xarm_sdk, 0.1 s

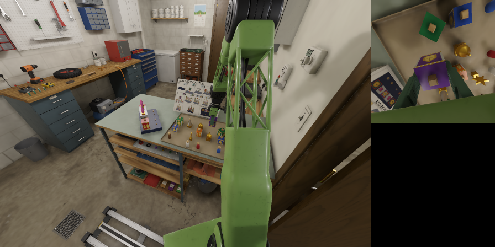R 727 -214 99, 0 0 -100, -80 60 0, 51. Base. Head -14 38. Camera 24 173 691, 76 -20 -61, -25 -97 0
arm.set_servo_cartesian([727.5, -213.5, 98.7, 179.9, 0.1, -126.5])
arm.set_gripper_position(418)
base.move(0.0, 0.0, 0.0)
head.move(-14.3, 37.8)

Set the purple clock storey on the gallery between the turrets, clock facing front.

arm.set_servo_cartesian([729.6, -213.0, 99.8, 179.9, 0.1, -125.5])
arm.set_gripper_position(338)
base.move(-0.1, -0.1, 0.0)
head.move(-14.4, 37.8)
